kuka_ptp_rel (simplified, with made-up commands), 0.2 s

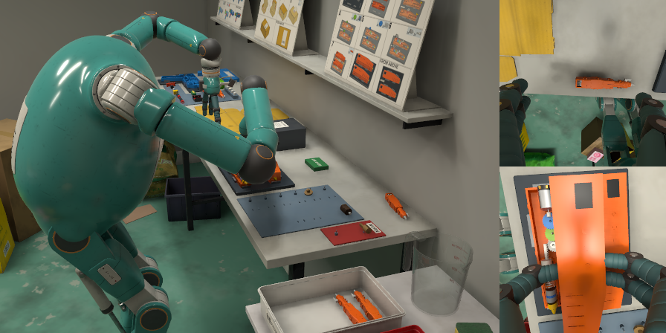R joints 69 35 -44 115 64 -100 80, 425 -22 66, 8 23 -97, 100 -5 7, 42, tips 0 -31 130, 12 28 130, -12 28 130. L joints 87 90 -70 132 -88 80 -26, 368 272 106, -1 0 -100, 0 -100 0, 126, tips 0 75 145, 12 -74 147, -12 -74 147. Torso joints 431. Base. Camera -22 -1415 661, 27 88 -39, 95 -30 -2

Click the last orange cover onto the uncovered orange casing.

R: PTP_REL {A1 0.72, A2 0.26, A3 -4.23, A4 3.44, A5 0.63, A6 1.71, A7 4.22}
R: GRIP(27.0)
